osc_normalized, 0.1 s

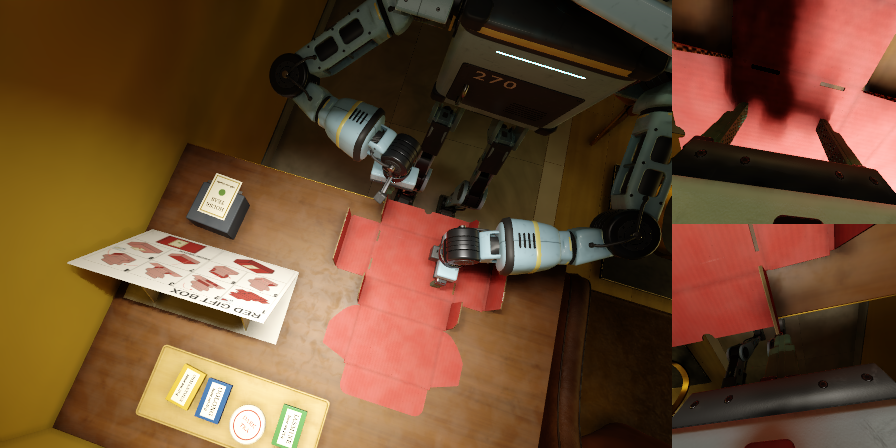R 317 -190 43, 0 0 -100, 8 -100 0, 0. L 463 2 15, 0 0 -100, 100 7 0, 96. Base. Camera 753 -184 1074, -27 -10 -96, -35 94 0

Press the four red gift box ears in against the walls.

[0.011, 0.001, -0.004, 0.000, 0.000, 0.000, 1.00, -0.001, 0.002, -0.009, 0.000, 0.000, 0.000, -0.74, 0.000, 0.000, 0.000]
